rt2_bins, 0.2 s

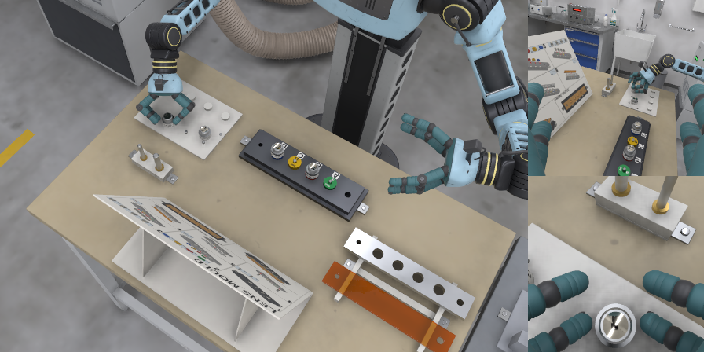R 496 -262 27, 57 41 -71, 59 -81 0, 36, tips 19 -26 111, 19 26 110, -19 26 110, -19 -26 111. L 406 297 319, 35 -93 -13, -92 -36 14, 112, tips 19 66 131, 19 -66 131, -19 -66 131, -19 66 131. Base. Camera 992 407 1201, -39 -29 -87, -60 80 1

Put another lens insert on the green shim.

0 128 128 124 128 128 128 217 128 136 127 128 120 127 128 119 127 128 136 127 128 128 128 128 128 128 0 128 128 128 128 128 128 128 128 128 128 128 128 128 128 128
